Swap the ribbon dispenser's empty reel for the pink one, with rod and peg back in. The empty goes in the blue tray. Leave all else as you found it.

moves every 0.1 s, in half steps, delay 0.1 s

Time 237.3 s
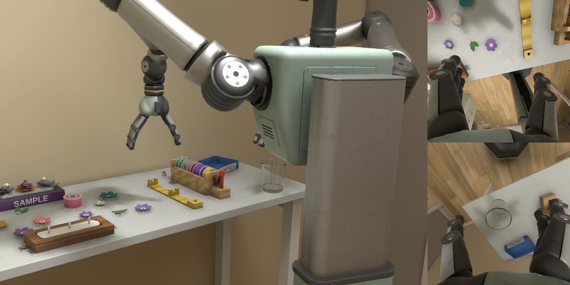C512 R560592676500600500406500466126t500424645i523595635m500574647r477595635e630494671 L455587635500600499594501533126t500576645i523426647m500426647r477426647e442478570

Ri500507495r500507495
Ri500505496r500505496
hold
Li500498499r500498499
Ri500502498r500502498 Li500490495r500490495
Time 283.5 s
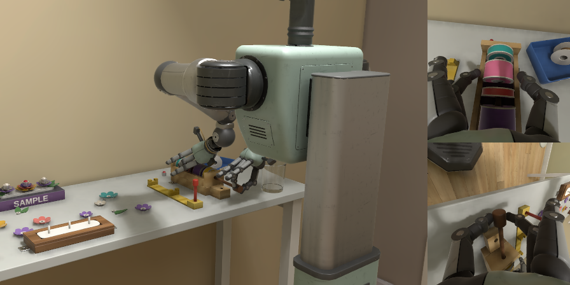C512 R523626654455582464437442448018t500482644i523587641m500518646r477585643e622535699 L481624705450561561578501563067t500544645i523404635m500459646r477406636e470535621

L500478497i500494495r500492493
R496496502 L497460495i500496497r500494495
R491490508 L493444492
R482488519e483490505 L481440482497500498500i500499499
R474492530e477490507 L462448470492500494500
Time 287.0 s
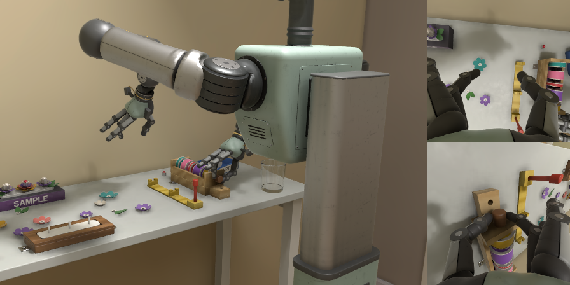C512 R507625675455582464437442448025t500478645i523588640m500522646r477586642e609532702 L433588669471588536578500562068t500544645i523397629m500458646r477398629e428507577

Rt500494500i500511492m500504500r500511492
Ri500509493r500507495
R501496498i500505495r500508494
R504488501i500503497r500507494
R509478505i500502498
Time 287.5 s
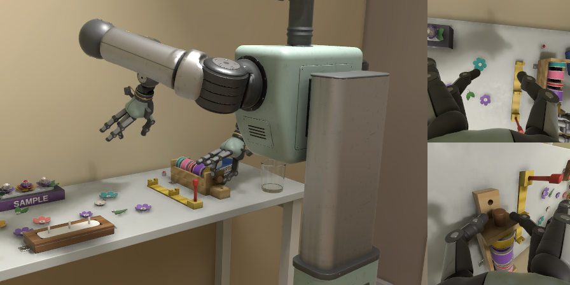C512 R507624675455582464437442448038t500471645i523600631m500527646r477598634e609531701 L433588669471588536578500562068t500544645i523397629m500458646r477398629e428507577

R517460511i500504496r500504496
R523442513t500501500i500503497
R519440508502498497500i500503497
R510448500507496495500t500505499i500502498m500492499r500503498
R494464482509490492500t500501500i500504497m500499500r500504496e469466503
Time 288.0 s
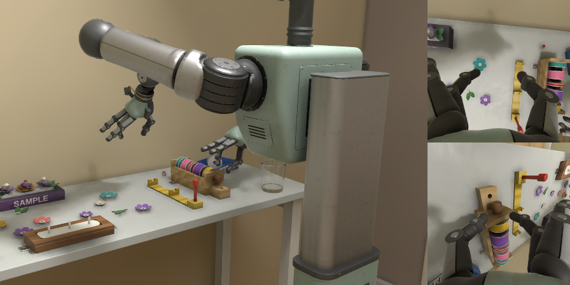C512 R512612678456583465437444447037t500472645i523599633m500527646r477599633e615525700 L433588669471588536578500562068t500544645i523397629m500458646r477398629e428507576

R479476465514486488500
R461484443521482483500t500507499i500502498m500491498r500499500
R449488426527478478500t500500501i500502498m500500501r500501499
R441490414530474475500t500503499i500500499m500496499r500501500e326448481
R437490409531472474500t500498500i500501499m500504501r500502499e313452461
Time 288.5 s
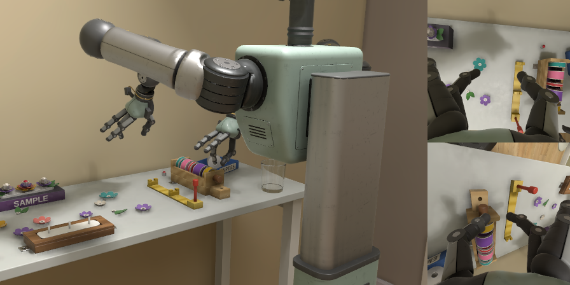C512 R503607665474593476440465428027t500476645i523602630m500521646r477601630e586513700 L433588669471588536578500563068t500544645i523397629m500458646r477398629e428507577

R440490411532474477500t500499500e321464442
R445492418529476477500e337468426
R459498436522480482500
R472506455517484488500
R487514474511490493500
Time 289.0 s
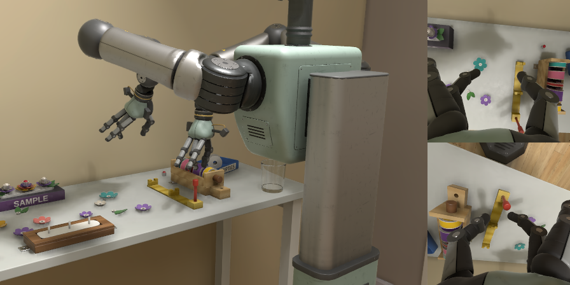C512 R489607645497600497454496411031t500475645i523602629m500524646r477603629e548506683 L432588669471588537578500562068t500544645i523397629m500458646r477398629e428507577

R496520489
R501516498
hold
R504500498500500500500
hold
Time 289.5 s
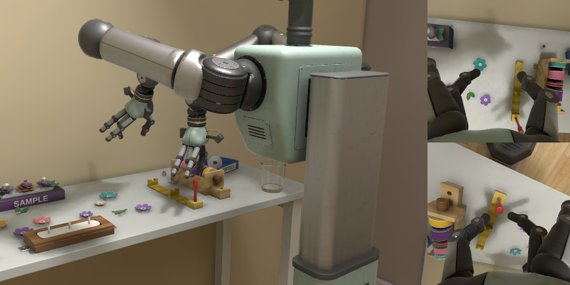C512 R488610643500600500456500410031t500475645i523602629m500524646r477603629e544508681 L433588669471588536578500562068t500544645i523397629m500458646r477398629e428507577

hold
hold
hold
R504498501
R504498501
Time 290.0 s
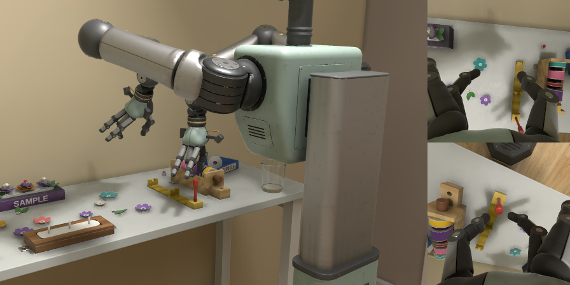C512 R488610643500600500456500410031t500475645i523602629m500524646r477603629e544508681 L433588669471588537578500562068t500544645i523397629m500458646r477398629e428507576

hold
hold
R503506500
R501514498
R501524498
R501530498
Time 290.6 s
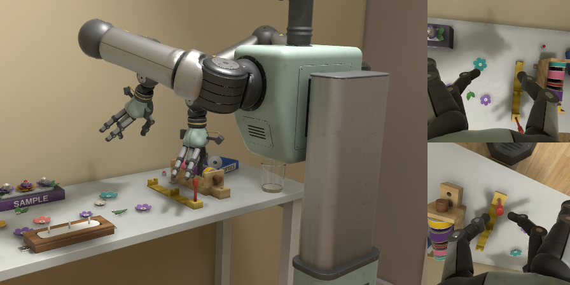C512 R488612643500600500456500410031t500475645i523602629m500524646r477603629e543510681 L433588669471588537578500562068t500544645i523397629m500458646r477398629e428507577

R503528500
R503520500t500501500m500499500
R503510500t500504500m500495500
R503504500
Rt500504500m500495500
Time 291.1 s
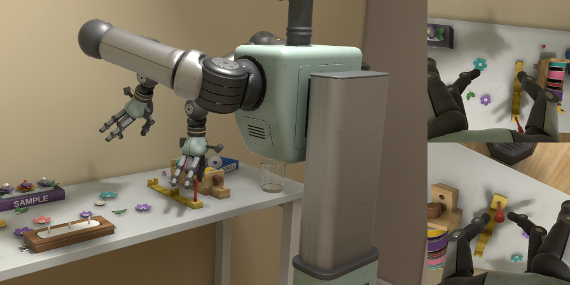C512 R488618643500600500456500410027t500477645i523602629m500522646r477603629e542513681 L433588669471588536578500562068t500544645i523397629m500458646r477398629e428507577

Rt500504500m500495500
Rt500504500m500495500
Rt500504500m500495500
Rt500504500m500495500
Rt500499500m500499500
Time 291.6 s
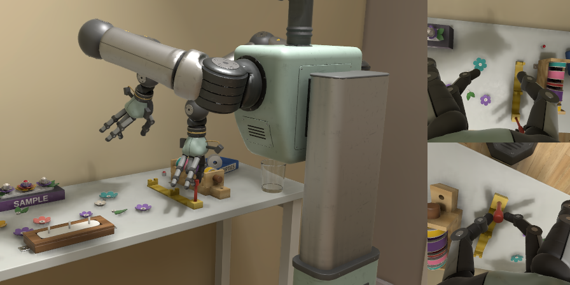C512 R488618643500600500456500410015t500482645i523602629m500515647r477603629e542513681 L433588669471588537578500562068t500544645i523397629m500458646r477398629e428507577

Rt500504499i500498502m500492497r500499501
Rt500509496i500494505m500485493r500496504
Rt500513495i500494505m500482491r500492506
Ri500494505m500483492r500493506
R501486498i500494505m500483493r500494505
R503472500i500493505r500493505
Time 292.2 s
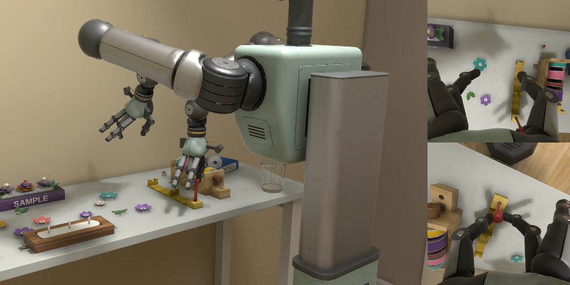C512 R488618643500600500456500410012t500483644i523596635m500513646r477596635e542513681 L433588669471588537578500562068t500544645i523397629m500458646r477398629e428507577

R504456501i500493505e510468497
R506448502500502500500i500494504
R514460511500508500500i500494503r500495503
R526478526500512500500
R541492548500522500500i500496502r500495503
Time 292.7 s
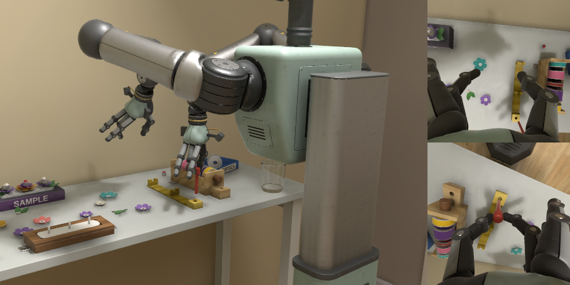C512 R490608645500600500453500412012t500483644i523586641m500513646r477588641e548506683 L433588669471588537578500562068t500544645i523397629m500458646r477398629e428507576

R556498565500530500500i500495503
R567502576500536500500
R572502580500538500500e586500543
R560502569500532500500
R544502551500524500500
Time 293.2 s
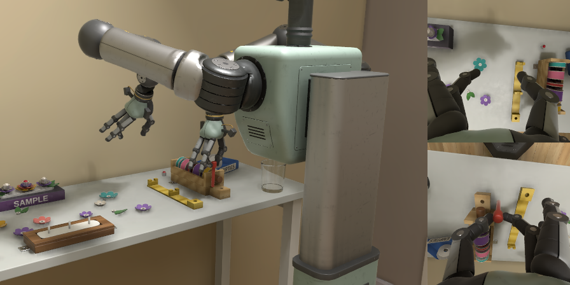C512 R505608664499600500429500430012t500483644i523580645m500513646r477584643e568507694 L433588669471588536578500562068t500544645i523397629m500458646r477398629e428507576

R526508528501514498500
R513514513501506498500
R503510502
hold
hold
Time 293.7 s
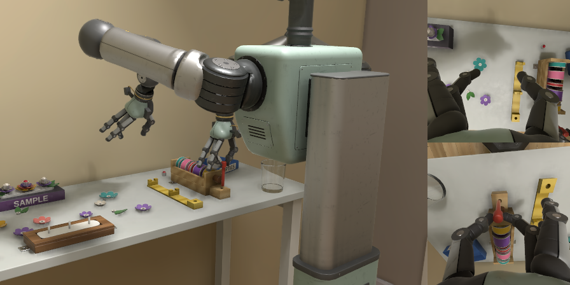C512 R510610670500600500423500437012t500483644i523580645m500513646r477584643e572508696 L433588669471588536578500562068t500544645i523397629m500458646r477398629e428507576

hold
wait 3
R500498497
hold
hold
hold
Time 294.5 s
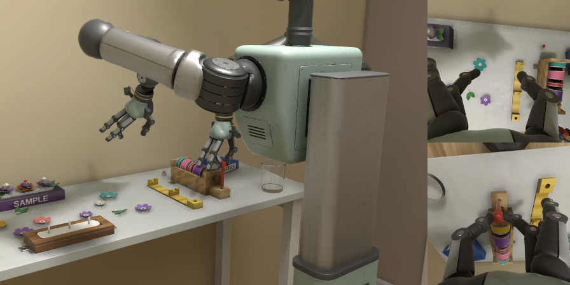C512 R510610670500600501423500437012t500483644i523580645m500513646r477584643e572508696 L433588669471588536578500562068t500544645i523397629m500458646r477398629e428507576

R498506499
R497514500
R497522500
R501524498
R502524497
R501520498
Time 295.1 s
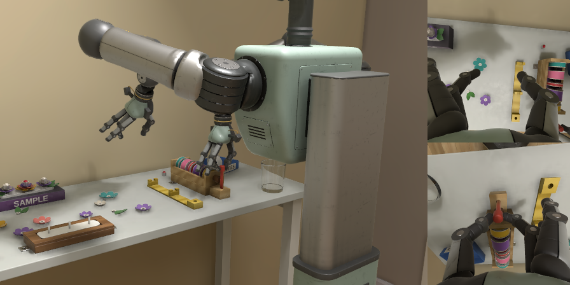C512 R509615670500600500423500437012t500483644i523580645m500513646r477584643e570512696 L433588669471588536578500562068t500544645i523397629m500458646r477398629e428507576

hold
hold
hold
R503500500t500506498m500491497
R503502500t500499500m500499500
Rm500501500
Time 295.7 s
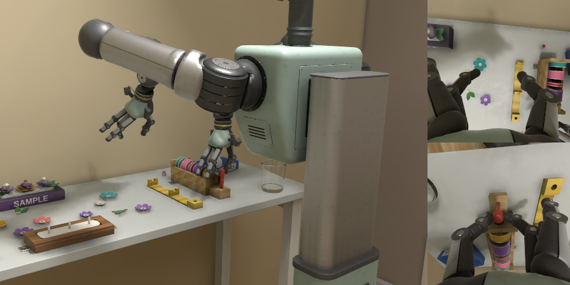C512 R509618670500600500423500437013t500483644i523580645m500514646r477584643e570513696 L433588669471588536578500562068t500544645i523397629m500458646r477398629e428507576

Rt500499500
Rt500499500
Rm500501500
Rt500495500i500501499m500505500r500501499
Rt500492500i500512493m500509500r500510494
Rt500493500i500514492r500512492
Rt500497500i500513491r500514490
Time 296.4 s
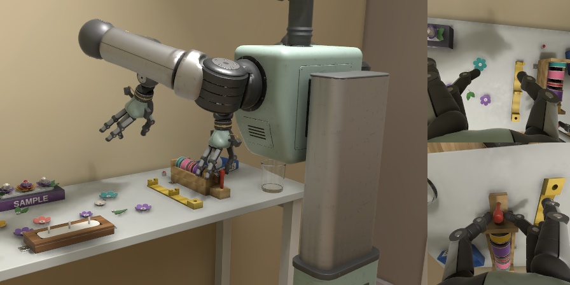C512 R509618670500600500423500437027t500476645i523586641m500521646r477589640e570513696 L433588669471588536578500562068t500544645i523397629m500458646r477398629e428507576

Rt500499500i500509493r500509493
Rr500508493
R501494498i500506496r500504497
R502484497r500504496
R502468497
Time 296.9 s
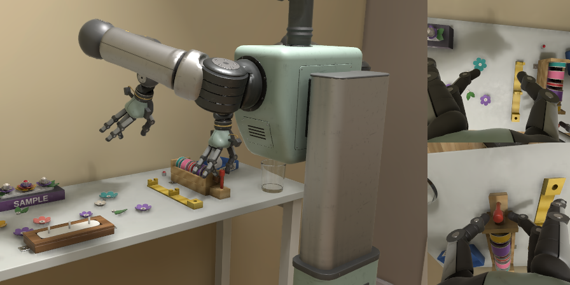C512 R509617670500600500423500436032t500474645i523596635m500524647r477600632e570513696 L433588669471588536578500562068t500544645i523397629m500458646r477398629e428507576

R504448501i500506495r500502498
R511434506t500496500m500503500e519460495
R526428516t500493500m500507500e538454497
R535432523t500490500m500510500e547452496
R539438528t500489500m500511500e549446490
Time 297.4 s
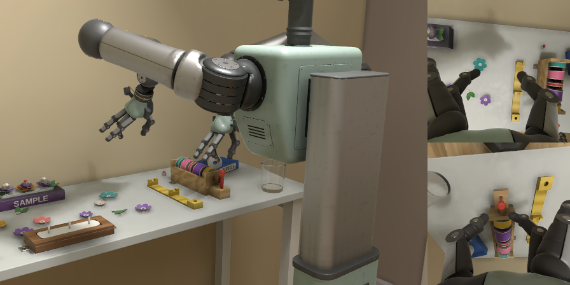C512 R512602673500600501423500436040t500470645i523603629m500529647r477602629e579501696 L433588669471588537578500562068t500544645i523397629m500458646r477398629e428507576

R534450525t500491500m500509500e540458491
R523466516
R514480508
R504492501t500498500
R501496498
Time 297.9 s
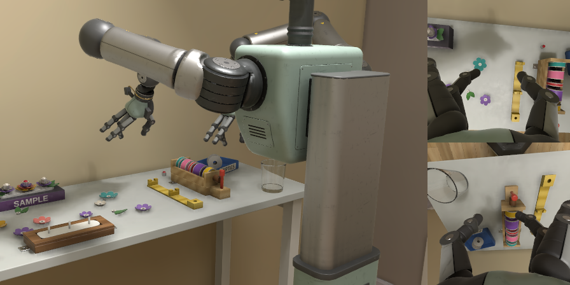C512 R519592678500600501423500436060t500460645i523603629m500539647r477602629e587495695 L433588669471588536578500562068t500544645i523397629m500458646r477398629e428507577

hold
hold
hold
hold
hold
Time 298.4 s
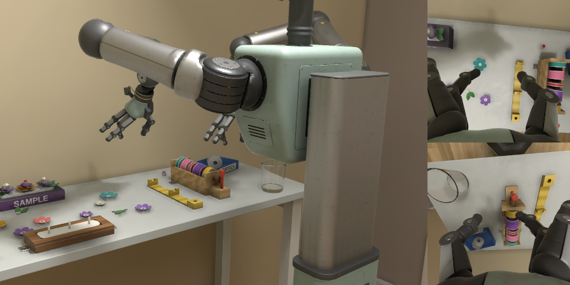C512 R519592678500600501423500436061t500460645i523603629m500539647r477602629e587495695 L433588669471588536578500562068t500544645i523397629m500458646r477398629e428507577

hold
hold
hold
hold
hold
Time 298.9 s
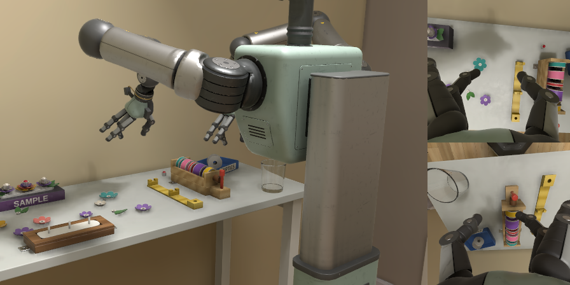C512 R519592678500600501423500436061t500460645i523603629m500539647r477602629e587495694 L433588669471588536578500562068t500544645i523397629m500458646r477398629e428507577

done
